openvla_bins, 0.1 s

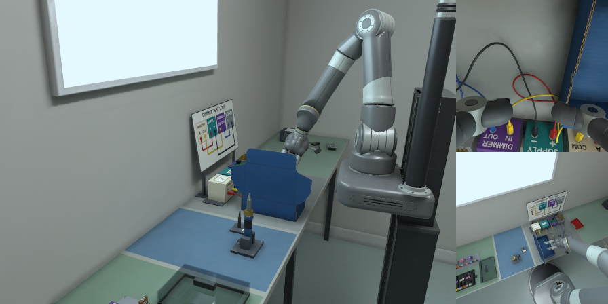R 260 74 1654, -25 84 48, -43 35 -83, 36, tips 0 -31 158, 30 123 158, 0 29 161, -30 125 156. Base. Camera 1506, 2 -95 -30

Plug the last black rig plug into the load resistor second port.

131 114 136 138 129 128 83 128 128 128 128 128 128 128 128 128 128 128 128 128 128 128
